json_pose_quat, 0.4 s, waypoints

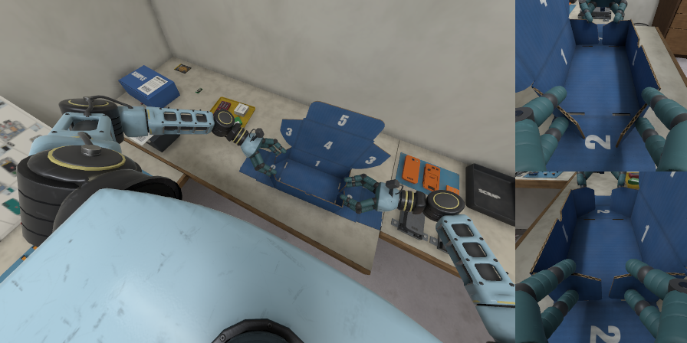R 424 -134 61, -7 88 -46, 100 8 1, 49, tips 19 -33 131, 19 32 131, -19 34 131, -19 -33 131. L 407 125 73, 7 -88 -47, -100 -8 0, 76, tips 19 49 133, 19 -43 134, -19 -44 134, -19 46 133. Base. Head 29 63. Camera 103 32 600, 40 22 -89, 48 -88 0
{"right": {"position": [0.424, -0.134, 0.061], "rotation": [0.379, -0.579, -0.629, -0.354], "gripper": 0.049, "thumb": [0.019, -0.033, 0.131], "index": [0.019, 0.032, 0.131], "middle": [-0.019, 0.034, 0.131], "ring": [-0.019, -0.033, 0.131]}, "left": {"position": [0.407, 0.125, 0.073], "rotation": [0.350, 0.629, -0.582, 0.379], "gripper": 0.076, "thumb": [0.019, 0.049, 0.133], "index": [0.019, -0.043, 0.134], "middle": [-0.019, -0.044, 0.134], "ring": [-0.019, 0.046, 0.133]}, "base": [0.000, 0.000, 0.000], "head": [0.499, 1.098]}

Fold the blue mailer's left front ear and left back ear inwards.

{"right": {"position": [0.425, -0.133, 0.051], "rotation": [0.384, -0.587, -0.624, -0.345], "gripper": 0.074, "thumb": [0.018, -0.035, 0.131], "index": [0.019, 0.055, 0.130], "middle": [-0.019, 0.029, 0.131], "ring": [-0.019, -0.038, 0.131]}, "left": {"position": [0.411, 0.097, 0.072], "rotation": [0.339, 0.639, -0.589, 0.362], "gripper": 0.068, "thumb": [0.019, 0.043, 0.131], "index": [0.019, -0.040, 0.131], "middle": [-0.019, -0.041, 0.132], "ring": [-0.019, 0.041, 0.132]}}
